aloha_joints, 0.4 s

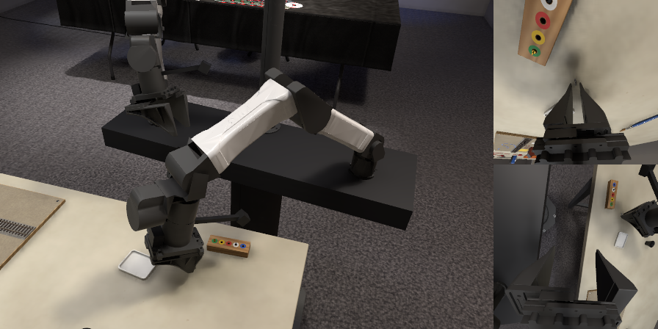R joints 30 -29 131 59 81 112, 234 -123 182, 21 30 -93, 96 12 25, 75. L joints 35 55 59 53 88 -8, 470 17 15, 17 -16 -97, 68 73 0, 14. Camera 917 296 679, -75 -27 -61, -37 93 3
[0.604, 0.968, 1.029, 0.916, 1.535, -0.146, 0.19, 0.524, -0.501, 2.281, 1.022, 1.418, 1.961, 1.00]

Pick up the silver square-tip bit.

[0.604, 0.975, 1.024, 0.914, 1.537, -0.137, 0.15, 0.524, -0.501, 2.281, 1.022, 1.418, 1.961, 1.00]
